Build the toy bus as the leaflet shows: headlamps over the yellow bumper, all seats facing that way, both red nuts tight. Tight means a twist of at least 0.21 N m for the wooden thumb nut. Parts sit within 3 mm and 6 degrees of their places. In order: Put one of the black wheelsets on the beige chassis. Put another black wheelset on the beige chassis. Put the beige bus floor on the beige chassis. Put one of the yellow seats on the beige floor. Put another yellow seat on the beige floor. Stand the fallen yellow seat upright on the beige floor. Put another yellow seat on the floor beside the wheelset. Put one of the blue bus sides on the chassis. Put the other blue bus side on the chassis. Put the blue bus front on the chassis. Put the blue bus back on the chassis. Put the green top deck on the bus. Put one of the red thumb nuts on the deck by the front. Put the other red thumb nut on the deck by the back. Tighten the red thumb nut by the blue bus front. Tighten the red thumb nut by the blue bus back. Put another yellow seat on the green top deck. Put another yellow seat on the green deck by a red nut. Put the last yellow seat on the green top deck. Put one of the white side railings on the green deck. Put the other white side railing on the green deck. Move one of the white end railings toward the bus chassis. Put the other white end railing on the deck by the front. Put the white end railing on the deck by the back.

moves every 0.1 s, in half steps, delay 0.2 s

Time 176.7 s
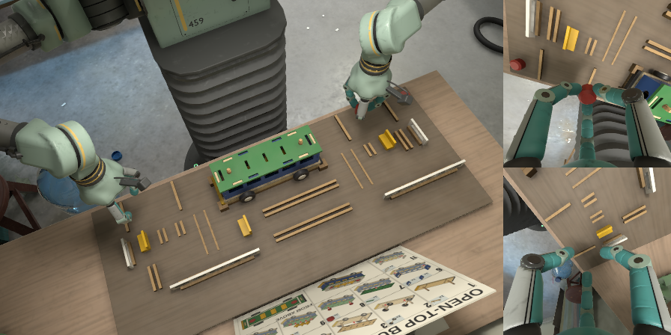C563 R412685325500600500439500421046t500469647i527516647m473515646e346611347 L542691381500600500475500403021t500518646i516491646m483490646e593622424

L363486442500448500500
L362486441500448500500
L362486441499448502500
L363486442499448502500
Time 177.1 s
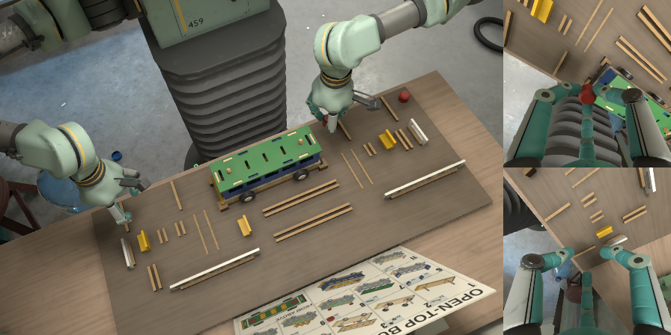C563 R412685325500600500439500421046t500469647i527516647m473515646e346611347 L523689373501600500499500400021t500518646i516491646m483490646e585623406

L365486443499448502500
L365486443499448502500
L363486442499448502500
L367488444500448500500
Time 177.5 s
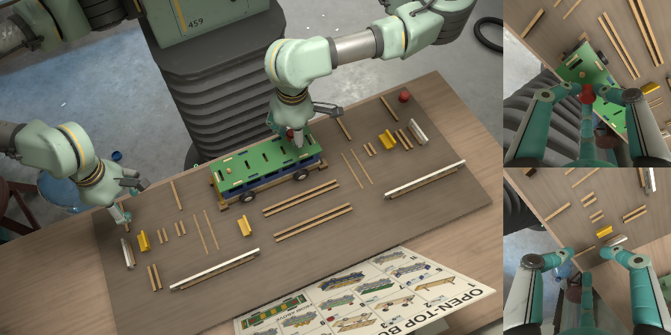C563 R412685325500600500439500421046t500469647i527516647m473515646e346611347 L502687363501600500527500404021t500518646i516491646m483490646e568626386

L371492445500450500500
L386498452500456500500
L403508459499462502500
L431514473499472502500
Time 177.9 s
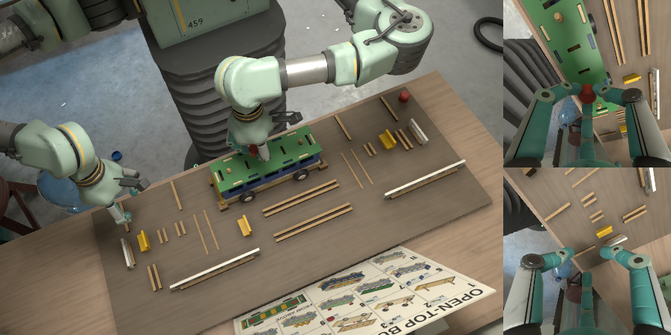C563 R412685325500600500439500421046t500469647i527516647m473515646e346611347 L481685354501600501553500415021t500518646i516491646m483490646e548628373

L459520484
L482518494
hold
hold
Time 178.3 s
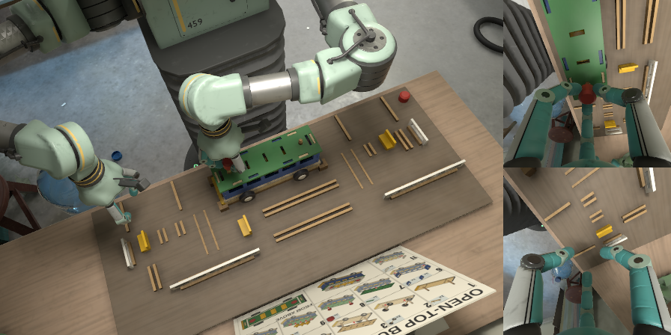C563 R411685325500600500439500421046t500469647i527516647m473515646e347611347 L468687348500600501567500426021t500518646i516491646m483490646e535630368

hold
hold
hold
L500498503
L502498504
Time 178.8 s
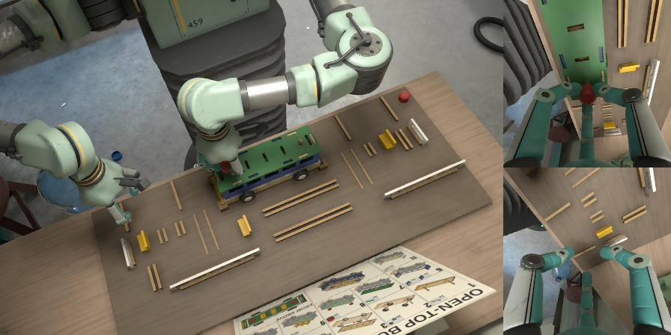C563 R412685325500600500439500421046t500469647i527516647m473515646e346611347 L467689347500600501567500426021t500518646i516491646m483490646e534631368

hold
hold
L502498504
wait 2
L502506504
L504514505497500500500
L504518505
L502514504
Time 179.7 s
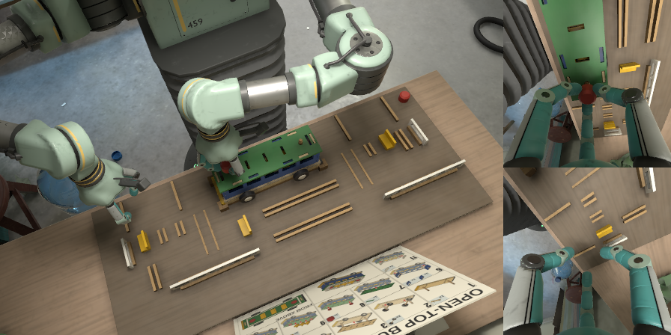C563 R412685325500600500439500421046t500469647i527516647m473515646e346611347 L467690348500600501567500426021t500518646i516491646m483490646e534632368

L502510504
L500508503
L500508503
L500508503500506500500
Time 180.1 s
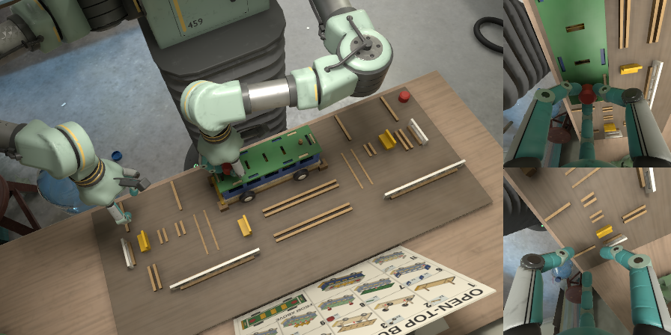C563 R412685325500600500439500421046t500469647i527516647m473515646e346611347 L467692348500600500567500426021t500518646i516491646m483490646e535634368

L500506503500546500500
L500502503500590500500
L500500503500628500500
L500500503500646500500
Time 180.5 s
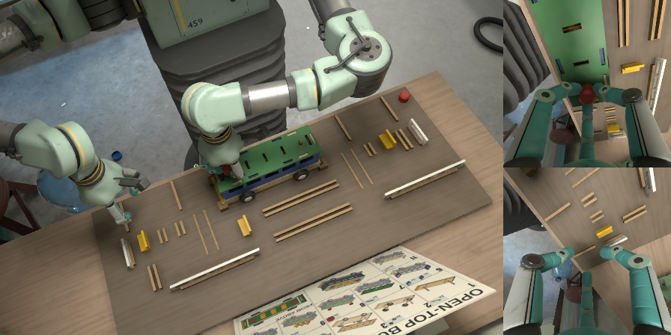C563 R412685325500600500439500421046t500469647i527516647m473515646e346611347 L467693348500600500560500420021t500518646i515491646m483491646e535634368

L500500503500654500500
L502500504500656500500
L501500506498656499500e491462498
L501500506498648499500
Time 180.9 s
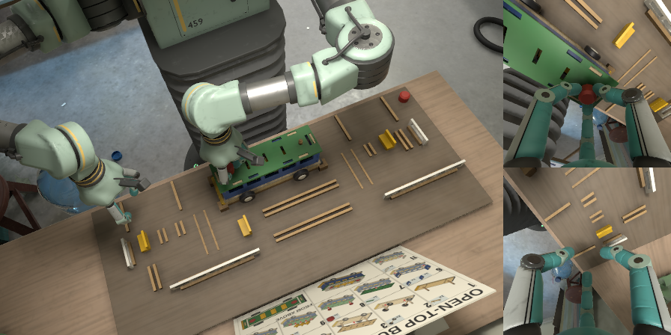C563 R412685325500600500439500421046t500469647i527516647m473515646e346611347 L467693347500600500488500401021t500518646i515491646m483491646e534627368

L501500506500608500500i488505495
L501500506500564500500
hold
L502500504500508500500
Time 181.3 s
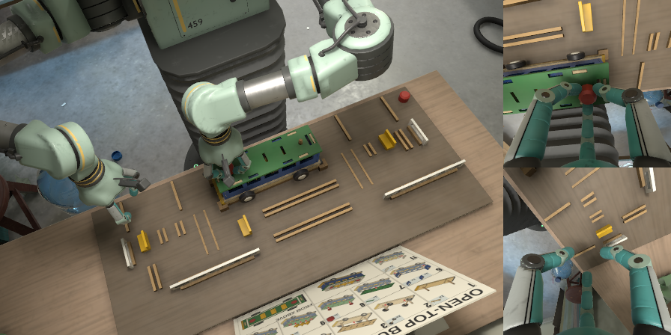C563 R411685325500600500439500421046t500469647i527516647m473515646e346611347 L467693347500600499425500434021t500518646i515491646m483491646e534621368

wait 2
Lt500493497i492505496m510505495
Lt500498499i497502499m504502499
Lt500501500i501500500m499500500
Lt500502500i502499500m498499500
Lt500503500i503498500m497498500
Lt500504500i503497500m497497500
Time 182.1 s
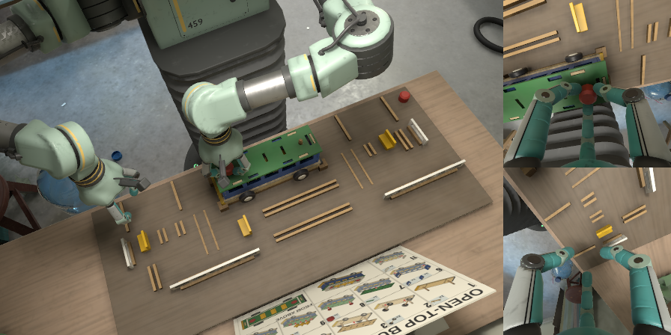C563 R412685325500600500439500421046t500469647i527516647m473515646e346611347 L467693347500600499420500440023t500520646i516491646m482491646e533621368

Lt500510500i509495500m493495500
Lt500508500
hold
Lt500502501i503498501m498498501
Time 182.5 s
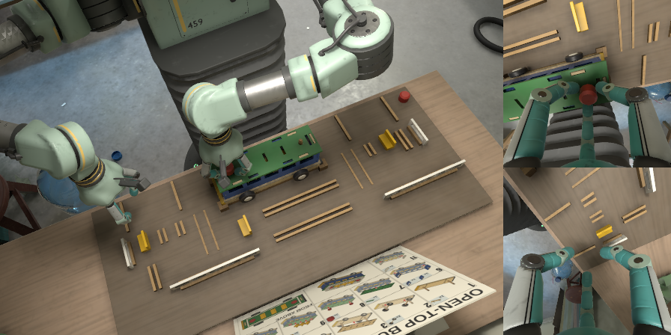C563 R412685325500600500439500421046t500469647i527516647m473515646e346611347 L467694348500600500421500439033t500525646i520488646m478488646e533621368

L502494504
L502480504
L507460508500498500500
L527434518500494500500
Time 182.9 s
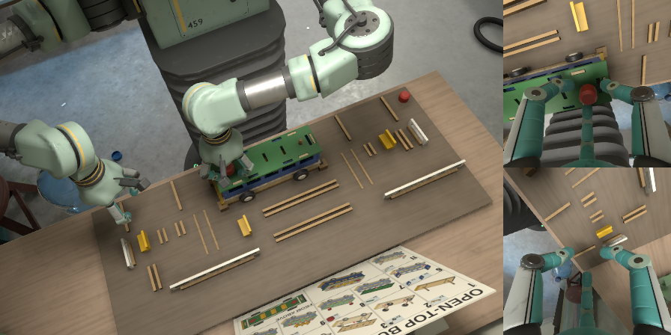C563 R412685325500600500439500421046t500469647i527516647m473515646e346611347 L467694348500600500421500439046t500531647i526484647m473485647e533621368

L551420531500488500500
L584432548500480500500
L607458561500474500500
L623490570500472500500e617506558
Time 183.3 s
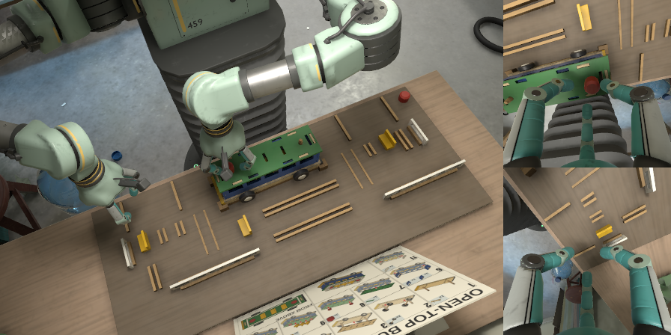C563 R411685325500600500439500421046t500469647i527516647m473515646e346611347 L472684350500600499423500436046t500531647i527484647m473485647e540613371

L627512571500470500500
L629524572500470500500
L626530573503470500500
L626532573501470498500
